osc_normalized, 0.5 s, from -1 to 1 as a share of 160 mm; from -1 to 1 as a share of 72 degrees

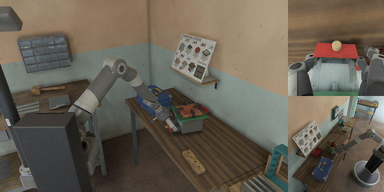R 555 -513 57, 17 -54 -82, 96 28 1, 90, tips 0 -59 176, 30 95 176, 0 55 178, -30 99 175. Base. Camera -728 -425 931, 89 8 -45, 6 -100 -5

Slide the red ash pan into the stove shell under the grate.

[0.030, -0.109, -0.020, -0.003, -0.002, -0.002, -0.18, 0.000, -0.200, 0.023, 0.000, 0.000, 0.000, 0.000, 0.277, 0.057, 0.000, 0.000, 0.000, 0.000, 0.000, 0.000]
